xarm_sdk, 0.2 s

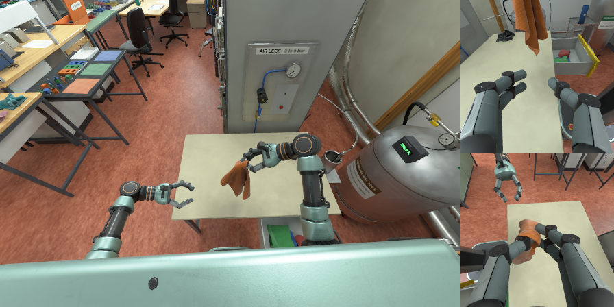R 453 -82 1132, 20 72 -66, 98 -14 14, 0, tips 0 -8 145, 12 4 148, -12 0 146. L 392 165 972, 8 -91 -40, -99 -3 -12, 34, tips 0 26 145, 12 -25 146, -12 -25 146. Base. Head -3 55. Camera 125 -3 1666, 57 -3 -82, -5 -100 0
right.set_servo_cartesian([453.2, -81.8, 1132.3, 168.2, -47.3, 90.5])
right.set_gripper_position(0)
right.move_thumb(0.0, -7.9, 145.3)
right.move_index(11.5, 4.0, 147.9)
right.move_middle(-11.5, 0.2, 145.9)
left.set_servo_cartesian([391.7, 165.4, 971.9, -163.3, -65.1, -103.5])
left.set_gripper_position(229)
left.move_thumb(0.0, 26.0, 145.0)
left.move_index(11.5, -25.0, 146.4)
left.move_middle(-11.5, -25.2, 146.5)
base.move(0.0, 0.0, 0.0)
head.move(-2.9, 55.0)

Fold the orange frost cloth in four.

right.set_servo_cartesian([454.5, -75.5, 1133.7, 175.1, -49.0, 82.7])
right.move_thumb(0.0, 16.4, 130.6)
right.move_index(11.5, -18.5, 135.3)
right.move_middle(-11.5, -15.7, 136.5)
left.set_servo_cartesian([391.7, 161.8, 964.5, -163.2, -66.9, -102.3])
left.move_thumb(0.0, 26.3, 145.1)
left.move_index(11.5, -24.6, 146.5)
left.move_middle(-11.5, -25.6, 146.6)
head.move(-3.0, 55.0)
